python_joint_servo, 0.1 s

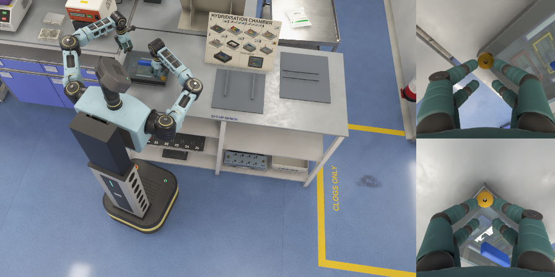R joints 80 7 -75 77 -103 101 99, 486 24 90, 0 0 -100, -85 52 0, 21, tips 19 -19 131, 19 19 131, -19 19 131, -19 -18 131. L joints 99 44 -102 71 -82 87 -91, 573 302 91, 0 0 -100, -45 -89 0, 21, tips 19 19 132, 19 -19 131, -19 -18 131, -19 18 131. Torso joints 661. Base. Camera -601 -697 1660, 45 17 -88, 40 -92 3
right.servo_j([1.396, 0.125, -1.303, 1.352, -1.802, 1.768, 1.727])
right.gripper.move(0.021)
right.move_thumb(0.019, -0.019, 0.131)
right.move_index(0.019, 0.019, 0.131)
right.move_middle(-0.019, 0.019, 0.131)
right.move_ring(-0.019, -0.018, 0.131)
left.servo_j([1.724, 0.773, -1.775, 1.237, -1.436, 1.513, -1.588])
left.gripper.move(0.021)
left.move_thumb(0.019, 0.019, 0.132)
left.move_index(0.019, -0.019, 0.131)
left.move_middle(-0.019, -0.018, 0.131)
left.move_ring(-0.019, 0.018, 0.131)
torso.move(0.661)
base.move(0.000, 0.000, 0.000)

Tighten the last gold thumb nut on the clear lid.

right.servo_j([1.418, 0.139, -1.338, 1.397, -1.764, 1.750, 1.151])
right.gripper.move(0.022)
right.move_index(0.019, 0.018, 0.131)
right.move_middle(-0.019, 0.018, 0.131)
left.servo_j([1.729, 0.764, -1.779, 1.260, -1.432, 1.509, -0.937])
left.move_middle(-0.019, -0.019, 0.131)
